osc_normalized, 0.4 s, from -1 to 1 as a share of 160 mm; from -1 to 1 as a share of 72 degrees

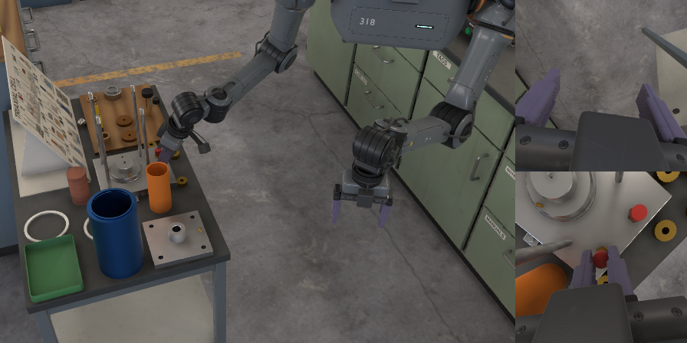R 176 -569 76, -8 -37 -93, -98 22 0, 18. L 460 -55 214, 0 0 -100, 0 -100 0, 94. Base. Camera 1417 -209 1191, -74 -6 -67, -11 99 4

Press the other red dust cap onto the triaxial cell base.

[0.004, -0.011, -0.111, 0.001, 0.003, 0.000, 0.81, 0.000, 0.000, 0.000, 0.000, 0.000, 0.000, -1.00, 0.000, 0.000, 0.000]
